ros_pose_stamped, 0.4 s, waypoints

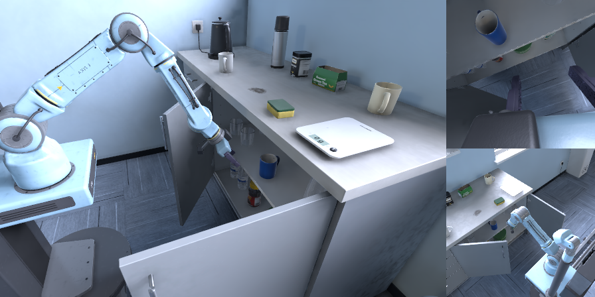R 686 -65 709, 59 -14 -79, -21 -98 2, 72. Base. Camera 370 -764 1223, 31 78 -54, 93 -37 -1
pose: {position: {x: 0.6862, y: -0.0650, z: 0.7093}, orientation: {x: 0.941, y: -0.096, z: 0.320, w: 0.044}}
gripper: {position: 0.0716}
base: {forward: 0.0000, left: 0.0000, turn_left: 0.000}

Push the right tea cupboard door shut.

pose: {position: {x: 0.6385, y: -0.1875, z: 0.7787}, orientation: {x: 0.946, y: -0.199, z: 0.243, w: 0.073}}
